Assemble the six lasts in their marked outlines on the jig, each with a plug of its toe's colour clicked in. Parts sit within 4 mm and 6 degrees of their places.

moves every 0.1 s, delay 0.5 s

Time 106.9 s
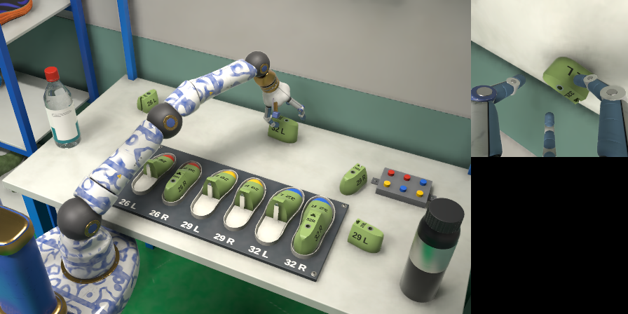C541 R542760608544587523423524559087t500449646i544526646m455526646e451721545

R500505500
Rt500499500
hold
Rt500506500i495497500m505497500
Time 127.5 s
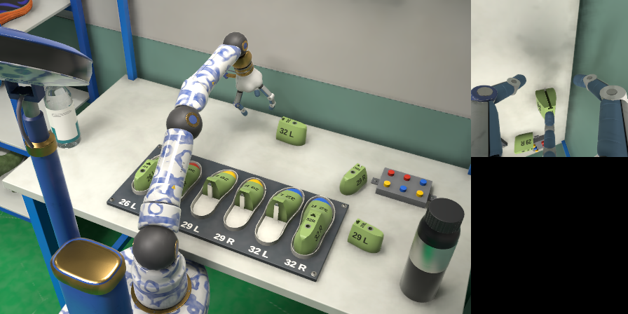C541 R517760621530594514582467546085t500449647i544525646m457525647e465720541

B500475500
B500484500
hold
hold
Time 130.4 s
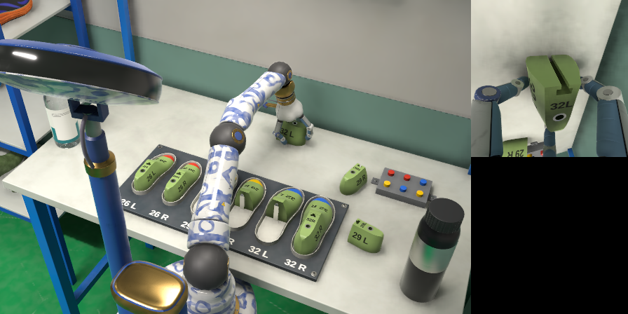C541 R549779606527596507583473548073t500455647i539523646m462522647e494725529

hold
Ri481487494m518491495
R500498500
R500493500500501500500
R499485497
R497472488500505501500i480487494m516493495
R494460477500509501500
R490454464500514502500
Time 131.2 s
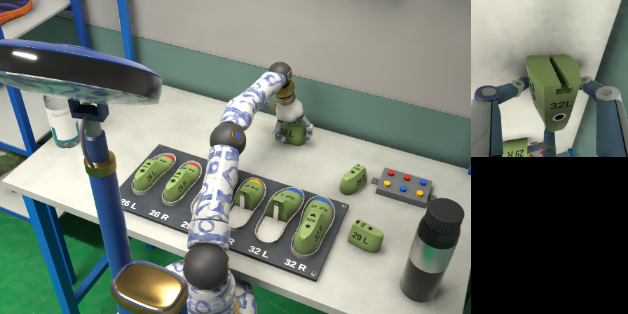C541 R549779606527596507583473548067t500457646i537522646m465520646e494725529

R487455453500519503500e470458476
R485464444500523503500e465458471
R484476440500524503500e465461468
R483488438499525503500e467466466
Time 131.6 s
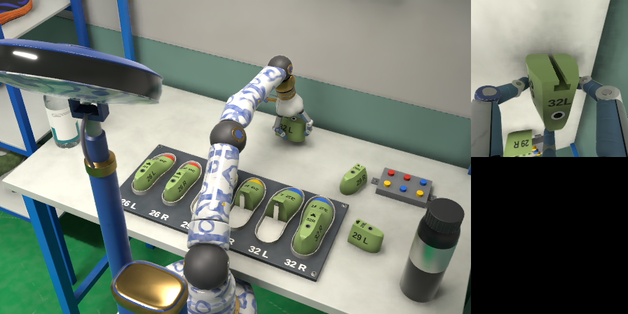C541 R548771603526596506586474544066t500458646i537521646m466519646e495723528

R483495438499525503500e470472467
R483499438498525502500
R483500439498525501500
R484500439498525501500
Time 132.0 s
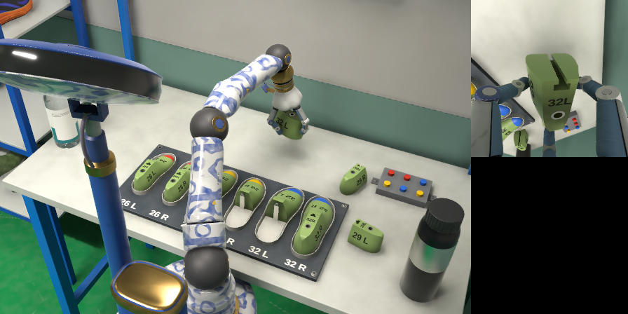C541 R542755583523597500595477519066t500458646i537521646m466519646e483706518

R484500439498525501500i480487494m516494496e480484466
R483499439497525500500
R483499439496525499500
R483500439496525499500
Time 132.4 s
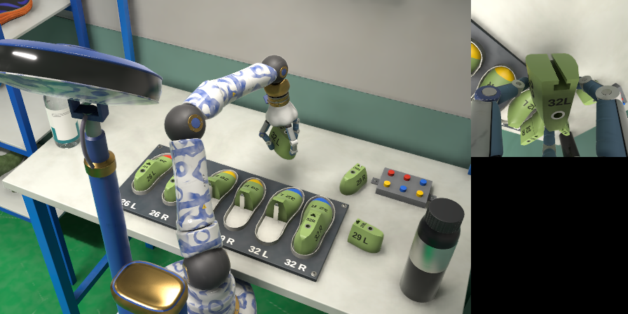C541 R536753557519598493597480484066t500458646i537521646m466519646e470693503

R484500440496525498500
R485499447496522498500
R487499455497519498500
R491500468497513499500
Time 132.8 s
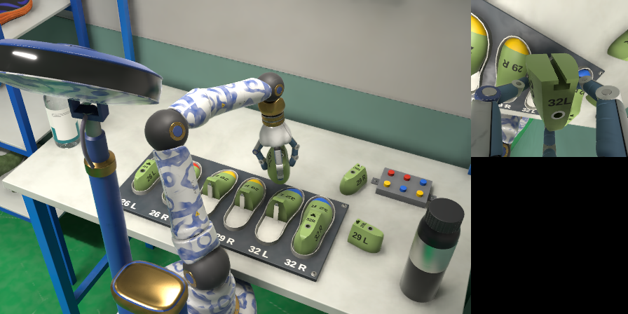C541 R529753531514598485585480452066t500458646i537521646m467519646e461685488

R494500480498508499500
R498500491498504499500
hold
R500499500
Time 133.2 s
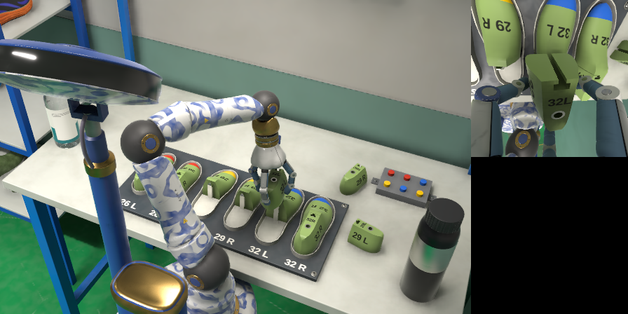C541 R523753510511597478567477430066t500458646i538521646m467519646e449686479

hold
R500499499
R503503498502501500500
R505506497504501500500
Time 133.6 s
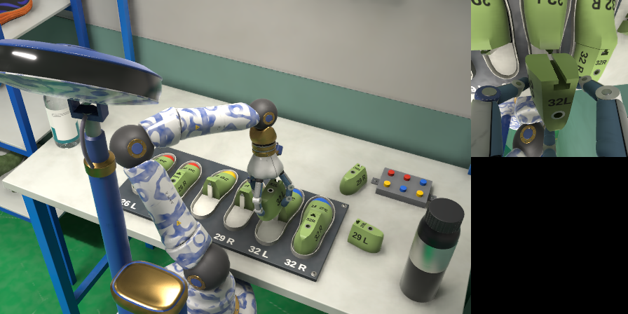C541 R520753500509596474556474422066t500458646i538521646m467519646e443689479

R504507497504500500500
R501507499
R500505501
R501502502
R501501502
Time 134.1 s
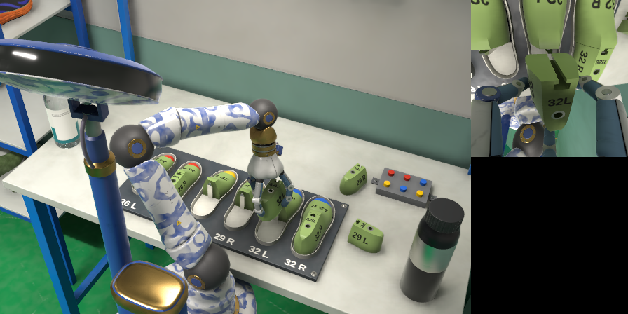C541 R521754499509596475556474421066t500458646i538521646m467519646e443689479

R501501502
R501502502499500500500
R501502502498500501500
R501503501i480486493
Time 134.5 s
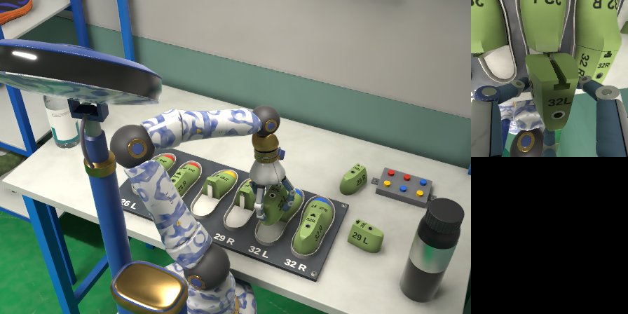C541 R522757499509597478556477420066t500458646i538521646m467519646e443689478

R501504500
R500503500
hold
hold
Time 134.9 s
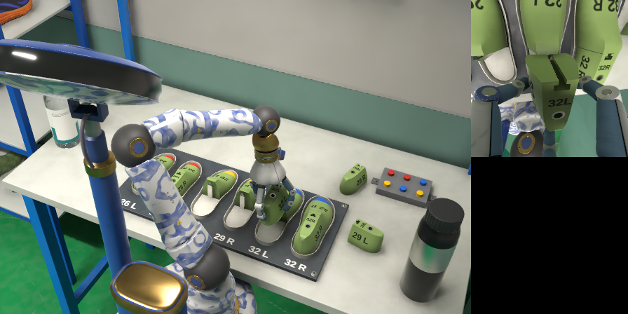C541 R522758500509597478556477421066t500458646i537521646m467519646e444689479

hold
R501505501497501501500t501520495i473482490m522490493
R501510501495501502500t501522494i472481489m524489492
R501516501494500503500i471481489e512497508
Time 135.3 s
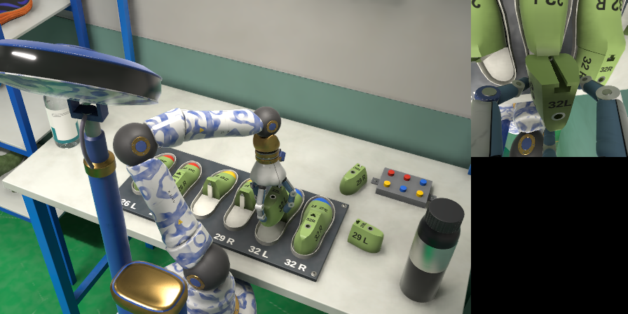C541 R522759500508597477556476421066t500458646i537521646m466519646e445688480

R501519501495500502500i471480488e512498507
R501521501
R500520501
R500517500
R501514500
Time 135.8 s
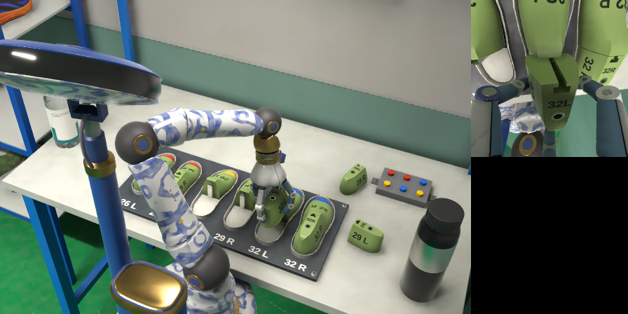C541 R522760500507596474556475421066t500458646i537521646m467519646e446688481

R501510500499500501500
R500506500
hold
hold
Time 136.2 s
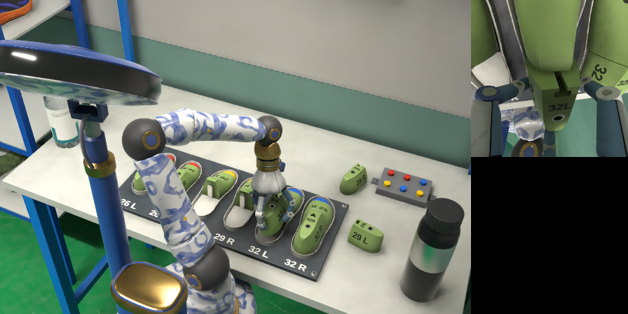C541 R522769500506595470557472422066t500459646i536522645m466520647e449688484

hold
R500500500t500511498i486489497m513494497
R500498499500500500500t500501500i499500500m500500501
R500497499t500499500i501500500m499500500
